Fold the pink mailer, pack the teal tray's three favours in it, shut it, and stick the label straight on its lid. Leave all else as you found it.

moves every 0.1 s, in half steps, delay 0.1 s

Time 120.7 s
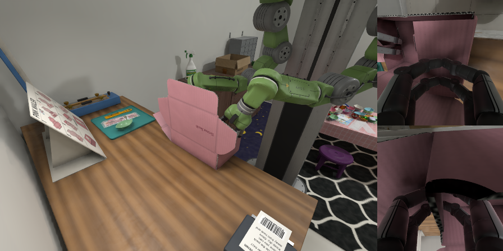C532 R497625428472591469571499430000t519496641i518509642m482507644r482493644e589573476 L538603391466591524565542436000t518507641i518497639m482495640r482505640e635557401

L495510507481500479500t500510505i500486507r500512506
L495510507477500475500
L495510507473500473500t500507503i500494502m500495502r500505502
L495510507473500473500t500506503
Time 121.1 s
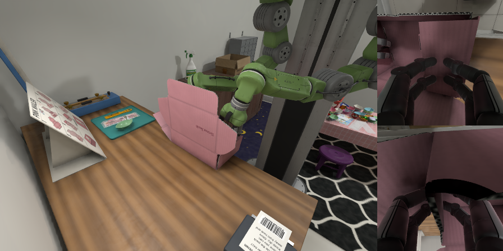C532 R497625428472591469571499430000t519496641i518509642m482507644r482493644e589573476 L538604391478597512569524432012t518513645i518485646m482485646r482515646e629553402

L495510507474500472500
L494510508474500472500i500501500
L495510507476500476500t500502501r500499500
L498508504485500487500t500501501m500501500
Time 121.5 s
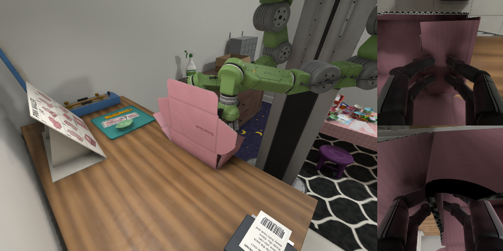C532 R497625428472591469571499430000t519496641i518509642m482507644r482493644e589573476 L538605391498600493571496430017t519517647i518483646m482484647r482516646e618547406

Lt500499500
Lt500498499i500501501
Lt500498499
L503506503499500501500t500501499i500498501m500498500r500502500
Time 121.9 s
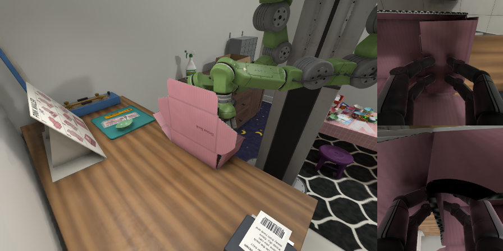C532 R497625428472591469571498430000t519496641i518509641m482507644r482493644e589573476 L538606392504599486571487430017t519517648i518484646m482484646r482516646e614545408

L504506502491502508500
L507506502482502516500t500503500i500496500m500496500r500504500
L510506502479502519500t500503500i500494501m500496500r500504500
L510506502479504519500t500503500i500494501r500504500
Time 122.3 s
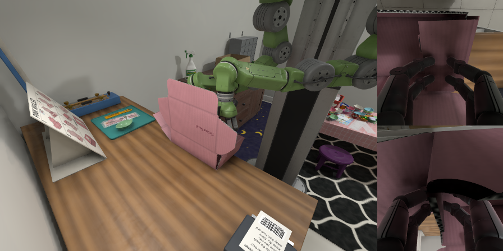C532 R497625428472591469571498430000t519496641i518509641m482507644r482493644e589573476 L538605392498598480571487431019t518518647i518483646m482482647r482517646e619548409

L508506500479504519500t500504500i500492501m500496500r500505500
L508508500479504519500i500493501r500503500
L507508499479504519500t500505500i500490501m500495500r500505500
L507508499479504519500r500503500
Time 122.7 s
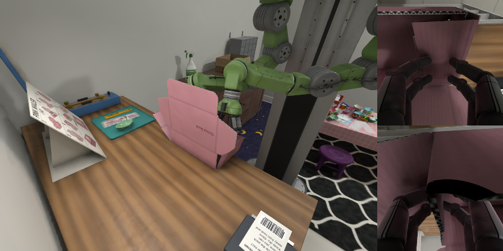C532 R497625428472591469571498430000t519496641i518509641m482507644r482493644e589573476 L539604391483593467571488431028t518522647i518478646m482478647r482523647e628555412

L507508499479504519500t500506500i500488501m500494500r500506500
L507508502479504519500t500503500m500496500r500503500
L507508502478502517500t500505500i500488501m500494500r500506500
L507506502478502517500m500496500r500504500
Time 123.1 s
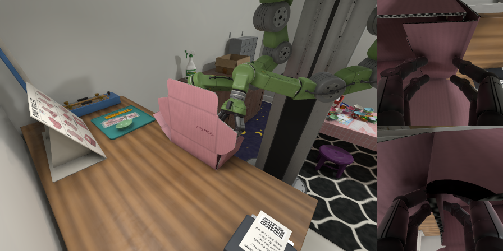C532 R497625428472591469571498430000t519496641i518509641m482507644r482493644e589573476 L541604391470584455571489430041t518528647i518471646m482472647r482528647e638561414

L507506502478504520500t500506500i500488501m500494500r500506500
L506506500478504520500t500503500m500497500r500503500
L506506500479504519500t500505500i500489500m500494500r500506500
L506506500481504518500i500492500m500496500r500504500
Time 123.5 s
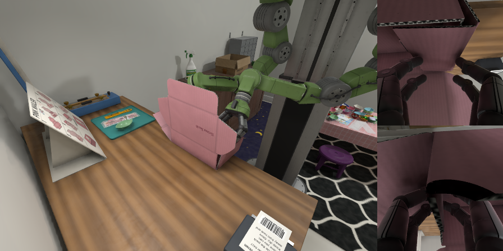C532 R497625428472591469571498430000t519496641i518509641m482507644r482493644e589573476 L542603390457571444571488431055t518533647i518462646m482467647r482533647e646567415

L506508503484504518500t500505500i500493500m500495500r500505500
L506512500491502519500t500502500i500497500m500498500r500502500
L504516499503500519500i500501501
L503522497511500517500t500498500i500502500m500502500r500498500
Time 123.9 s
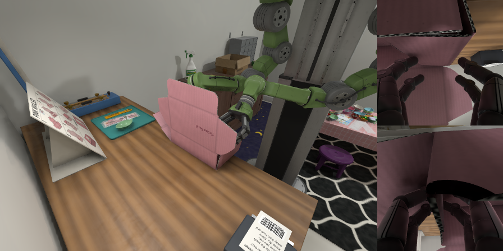C532 R497625428472591469571498430000t519496641i518509641m482507644r482493644e589573476 L543603390447558438571491431067t518538647i518454646m482462647r482538647e653570414

L504524496515500516500i500505500
L504526496513500515500t500496500i500509500m500504500r500496500
L504526496t500498500i500503501m500502500r500498500
L503524497499502499500t500490498i500517499m500515497r500485497
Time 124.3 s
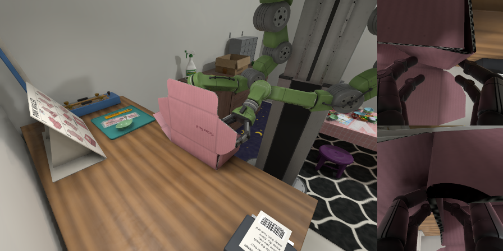C532 R497625428472591469571498430000t519496641i518509641m482507644r482493644e589573476 L544606389440557444572508431065t518536647i518454646m482464647r482536647e659572413

L501522499495502491500t500476493i500538492m500533489r500467489
L501522499493500490500t500474492i500543490m500535487r500465487
L503522500491500490500t500469487i500551481m500535482r500465482
L500514503492500491500t500481492i500523492m500516493r500484493
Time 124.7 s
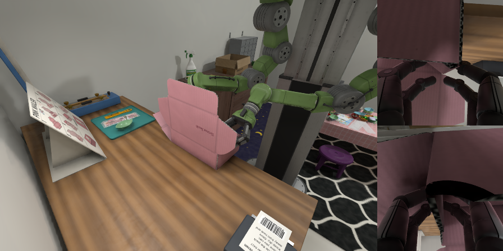C532 R497625428472591469571499430000t519496641i518509641m482507644r482493644e589573476 L545609388441557443572504430026t518521643i518478643m482492639r482508639e659573413

L498514504495500491500t500480493i500511497m500515495r500485495
L498514504496500493500t501487498i500499503m500508500r500492500
L498514504495500491500t501490498i500496503m500505500r500496500
L500516503495500491500t501491498m500504499r500496499
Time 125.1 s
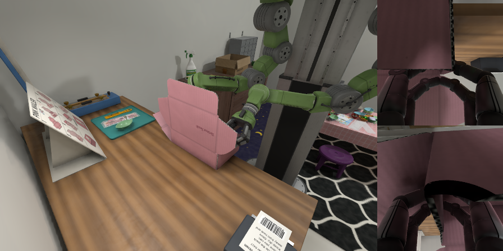C532 R497625428471591469571499430000t519496641i518509641m482507644r482493644e589573476 L545610388444557440572497430010t518515643i518489641m482494640r482505640e658573413

R510550505 L499516501496500496500t500494498i500495502m500501500r500499500
L500512500497500497500t500490496i500502500m500505498r500495498
L500510500t500487494i500512496m500512494r500488494
L501508499503500500500t501482491i500522491m500519489r500481489
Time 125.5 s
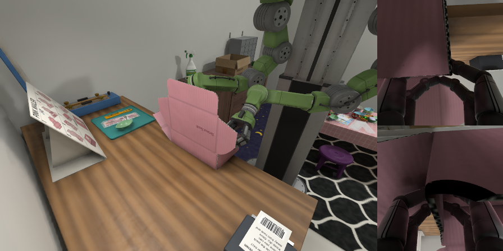C532 R497625428472591469571499430000t519496641i518509641m482507644r482493644e589573476 L546611387446557438571491431014t518513643i518482644m482494642r482506642e657573413

L503506497504500502500t501477486i500531483m500527481r500473481
L504504496503500503500i500532482m500527481r500473481
L506504497504500504500t500474485i500537480m500531479r500469479
L506504497505500506500
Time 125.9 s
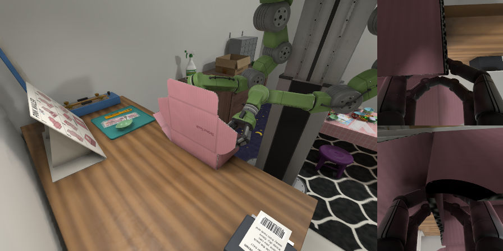C532 R497625428472591469571498430000t519496641i518509641m482507644r482493644e589573476 L546611387445557439571493430011t519510642i518483643m482495641r482505640e658573413

L503502497507500507500i500537479
L503500497508500509500t500477486i500539478
L503500497509498510500
L503500497511498512500
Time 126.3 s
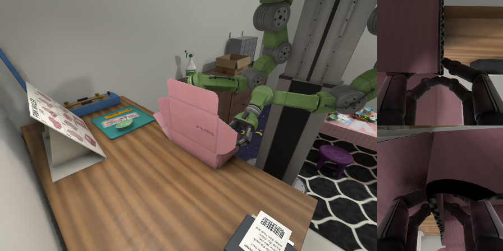C532 R497625428472591469571498430000t519496641i518509641m482507644r482493644e589573476 L547611386442557442571501430009t518507642i518482644m482495641r482505641e661573412

L503498497511500512500
L503498497511500512500
L501498499
Li500540476m500531478
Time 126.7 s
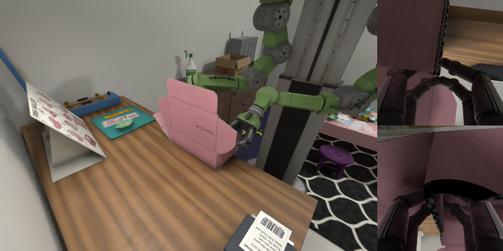C532 R497625428472591469571498430000t519496641i518509641m482507644r482493644e589573476 L547610386437557447571513431009t518507642i518482645m482495641r482505641e665573411

hold
hold
L501500499507500505500
L503500497511500509500
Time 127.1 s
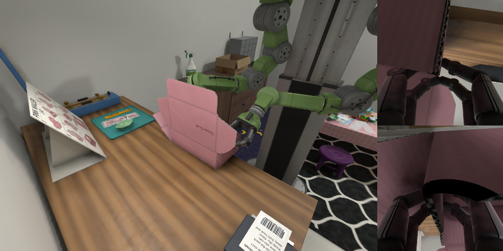C532 R497625428472591469571498430000t519496641i518509641m482507644r482493644e589573476 L548610386436557448570516431009t518507642i518482645m482495641r482505641e666573411

L503500497512498513500
L503502497512498513500t501479487i499540475
L503502497512500513500
L503500497512500513500
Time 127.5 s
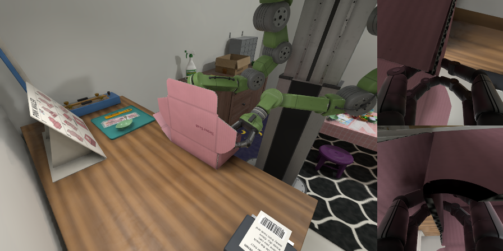C532 R497625428472591469571498430000t519496641i518509641m482507644r482493644e589573476 L548610385432556452569526433008t517506642i518482645m482495641r482505641e669574411

L503500497512500513500
L501498499512500513500t502481488i499540475
L501500499512498513500
L501500499512498513500
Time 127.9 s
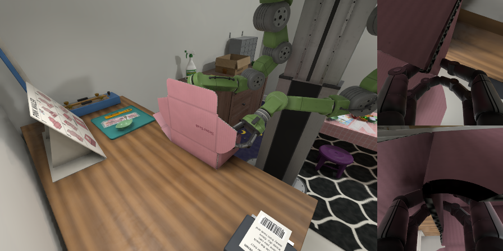C532 R497625428472591469571498430000t519496641i518509641m482507644r482493644e589573476 L548611385427553457566539436003t518505641i518486644m482495641r482505641e673574410

L501500499508500509500t501479488i499537476m500533477r500467477
Li499537476
Li499538475
L500498503i499539474
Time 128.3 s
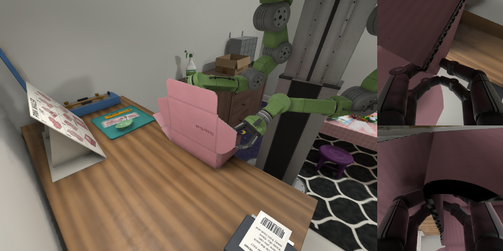C532 R497625428472591469571498430000t519496641i518509641m482507644r482493644e589573476 L549611385425552459565543437003t518504642i518485645m482495642r482504642e675575410

Li499539474
Li499539474
Li499539474
R511546506 L497498503496500496500t501480488i498539474
R511544506t500503500i500489498m500490495r500511495 L497498503492500491500i498539473
R512540508t500501500i500496500m500496499r500504499 L496496504489500488500i498539474
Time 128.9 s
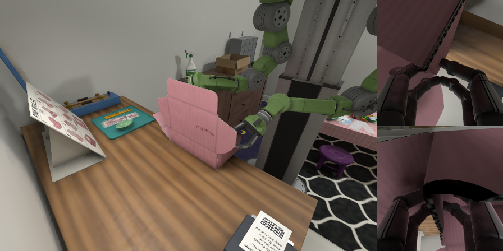C532 R497625428472591469571498430000t519496641i518509641m482507644r482493644e589573476 L549611385426553458565541436003t518504642i518485644m482495642r482504642e674574410

R512536508t500499500i500500501m500501500r500499500 L497498506489500488500i498539474
R512534508t500499500i500501500m500501500r500499500 L497498506489500488500i498539474
R512530508 L497500506489498488500i498538474
R511526509t500499501i500501501 L497498506489498488500i498538474
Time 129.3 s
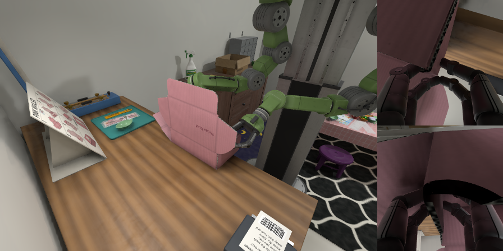C532 R497625428472591469571498430000t518495639i518509640m482509644r482491645e590573476 L548610385431555453569528433003t518505643i518486644m482495642r482504642e670574411

R511520509t500496502i500504502m500503500r500497500 L497498506488500487500i498538474
R511504509t500484505i500515505m500515501r500485501 L500502506488500487500i498537475
R511484509t501485506i500513506m500509501r500489501 L500502506489500488500i498537475
R508462509503500497500t501476507i500522506m500512502r500488501 Li498537475
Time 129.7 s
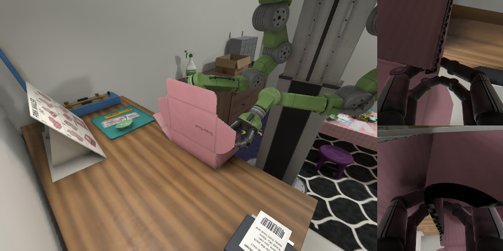C532 R497625429472591468571497430003t518493640i518512641m482512644r482487645e591573477 L547610385436557448571517431003t519505643i518486644m482495642r482504642e667574411

R507450507506500495500t501479506i500510503m500505502r500495501 Lt500483491i498531482m500528483r500473483
R508448506512500486500t500485502i500509501m500510501r500491501 L504502504500500500500t500489494i498523488m500520489r500480489
R510452508521498478500t500498500i500502500m500506501r500495501 Lt500495498i498514494m500513495r500488495
R508454509525498474500t499498499i500507500m500510500r500490500 Lt500494497i498514493m500513494
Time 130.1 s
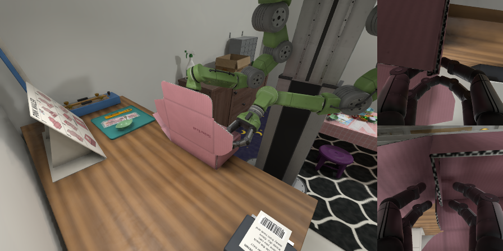C532 R499615430477593473571497430046t519467648i518530647m482524647r482476647e588569476 L547610386438557447571513431003t519506643i518487644m482495643r482505642e666573411

R508454509525498474500t499500500i500505500m500506500r500494500 Li498514494
R509454510527498473500t500493500i500509500m500510500r500490500 Lt500490496i498516493m500516493r500484493
R511456509525498474500t500492500i500509500m500510500r500491500 L504502502i498516493
R510472508515500484500i500506500m500508500 Li498516493m500516492r500484492
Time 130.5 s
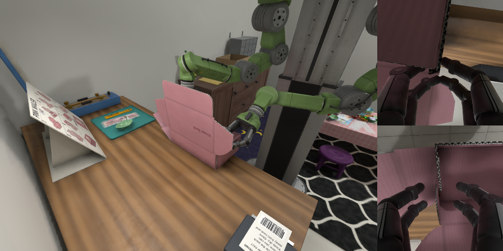C532 R500606432496599490571496430055t518465647i518536647m482533647r482467647e576559470 L547610386438557447571513431004t519507644i518487644m482495643r482505643e666573411

R507490505i500502500 Lt500490495i498517492m500517491r500483491
R507500505501500499500r500498500 Li498518492
R506502503 Li498518492
Lt500490496i498518492
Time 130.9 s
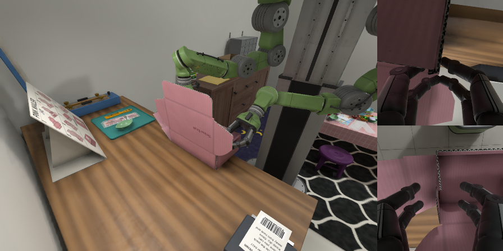C532 R501602433503600496571495430067t518459647i518542647m482541647r482460647e572554468 L547610385438557447571513431004t519507644i518486644m482495644r482505644e666573411

L503502503i498518492
L506500503i498518492
L508500503t500489495i498518492
Li498518492
Li498519491
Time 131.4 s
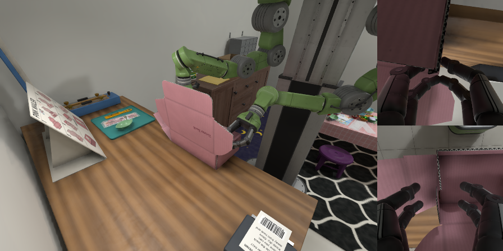C532 R501602433503600497571495430067t518459647i518542647m482541647r482459647e572554468 L548610385438557447571513431004t519506645i518486645m482495644r482505644e666573411

Li498519491
Li498519491
Lt500491496i498517493m500515493r500485493
L504506502t500493497i499513494m500512494r500488494
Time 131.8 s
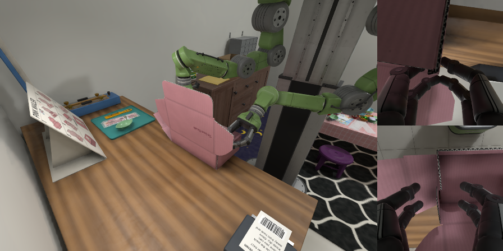C532 R501602433503600496571495430067t518459647i518542647m482541647r482459647e572554468 L548610385438557447571513431004t519506645i518486645m482495644r482505644e666573411

L503512503t500494498i499511496m500510496r500490496
L504516504t500495499i499509497m500508497r500492497
L504520504t500495498i499509496
L506526503t500494497i499511495m500510495r500490495
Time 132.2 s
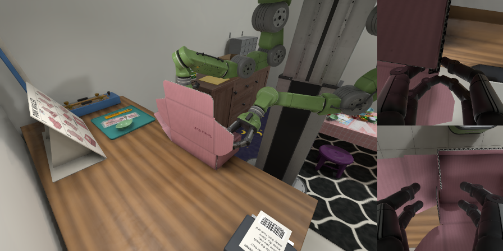C532 R501602433503600496571495430067t518459647i518542647m482541647r482459647e572554468 L548610385437557447571514431005t519507645i518486645m482494645r482506645e666573411

L506532503500500497500t500493497i499512495m500511495r500488495
L504536504496500493500t500491496i500513495m500513494r500487494
L504542504492500485500t500490496i500514495m500514494r500486493
L504546504492500483500t500489495i500516494m500515493r500484492
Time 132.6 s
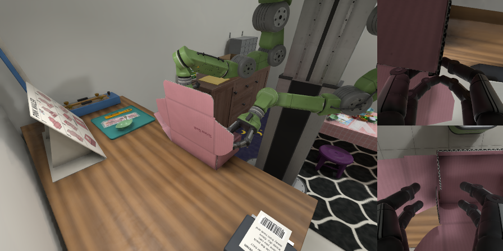C532 R502602433503600496571495430067t518459647i518542647m482541647r482459647e572554468 L547610385437555445571513431004t518507645i518486645m482495644r482506645e666574411

L504548504491502481500t500490495i500515494
L504550504491502481500m500513494r500485493
L504552504492500480500
L505552506492500480500
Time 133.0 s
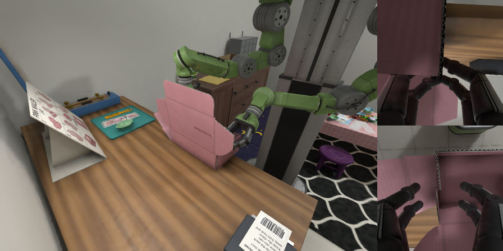C532 R502601433503600496571496430067t518459647i518542647m482541647r482459647e572554468 L547611386441554440572502430004t518506644i518487644m482497643r482507645e662574412

L507552505492502480500
L507552505491502481500
L507552505491500481500
L508554503
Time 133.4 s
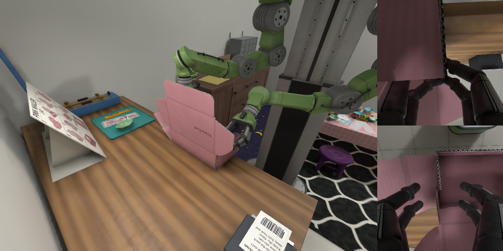C532 R502602433503600496571496430067t518459647i518542647m482541647r482459647e572554468 L546611386446554436572491431004t518507644i518488644m482500641r482509646e658573413

L510552502501502489500
hold
Lt500489496i500512496m500506498r500480490
hold
